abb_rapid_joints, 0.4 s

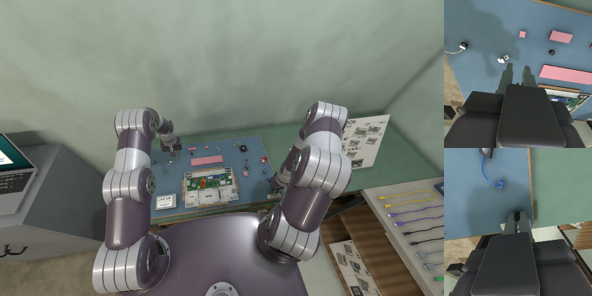R joints 32 40 39 108 -1 -6 -31, 288 -332 30, 0 0 -100, 0 -100 0, 11. L joints -4 67 -4 82 0 35 4, 549 156 82, 0 1 -100, -1 -100 -1, 24. Torso joints 824. Base. Camera 15 -13 850, 57 -9 -81, -16 -99 0
T_ROB_R: MoveAbsJ [32.4,39.6,38.8,108.0,-1.2,-6.3,-31.1], vmax, fine, tool0;
T_ROB_R: g_MoveTo 10.9;
T_ROB_L: MoveAbsJ [-4.0,67.5,-4.2,81.8,-0.5,34.6,3.8], vmax, fine, tool0;
T_ROB_L: g_MoveTo 23.8;
Set_torso [823.8];
Set_base [0.0,0.0,0.0];

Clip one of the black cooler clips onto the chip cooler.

T_ROB_R: MoveAbsJ [31.0,36.2,38.4,110.8,-1.2,-5.3,-29.7], vmax, fine, tool0;
T_ROB_R: g_MoveTo 0.0;
T_ROB_L: MoveAbsJ [-3.9,67.4,-4.1,81.9,-0.5,34.5,3.7], vmax, fine, tool0;
Set_base [0.1,-0.1,0.0];
